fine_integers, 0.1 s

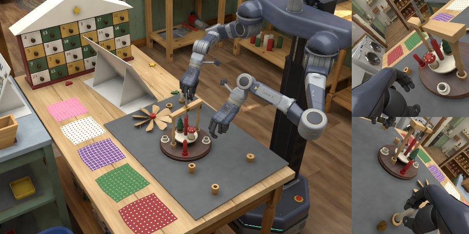R 390 -229 87, 0 0 -100, 90 43 0, 10, tips 15 33 125, 24 59 126, 6 58 126, -10 40 66, -22 39 59. L 479 95 122, 0 0 -100, -100 -6 0, 36, tips 15 -21 125, 24 -72 125, 6 -72 125, -10 -40 66, -22 -39 60. Base. Camera 1349 1079 1166, -44 -67 -60, -83 55 0
39011,-22907,8734,-16734,-26567,-2,1028,1474,3339,12453,2403,5904,12564,587,5829,12561,-986,4002,6584,-2158,3928,5928,47869,9484,12167,22867,-21536,-17,3594,1533,-2144,12488,2351,-7233,12542,620,-7243,12540,-1015,-4008,6591,-2169,-3861,5985,0,0,0

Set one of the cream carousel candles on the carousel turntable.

41074,-20770,11295,-16603,-26622,-6,0,1650,4700,12042,2288,5508,12392,579,5290,12284,-987,4004,6328,-2100,3926,5668,47879,9491,12161,22865,-21533,-16,3597,1545,-2143,12489,2354,-7229,12544,618,-7248,12537,-1023,-4016,6564,-2143,-3856,5989,-2,3,-1
